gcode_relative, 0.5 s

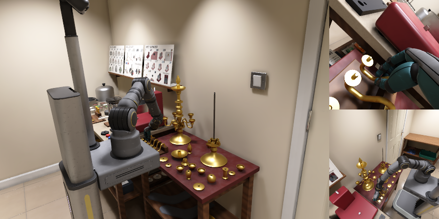R 373 393 46, -5 7 -100, -1 100 7, 2, tips 13 33 104, 20 46 104, 5 48 105. Base. Camera -271 -860 704, 51 80 -31, 83 -55 -6

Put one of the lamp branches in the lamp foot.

G91 G1 X-0.6 Y-0.9 Z17.8 A0.0 B0.0 C0.0 S0.0
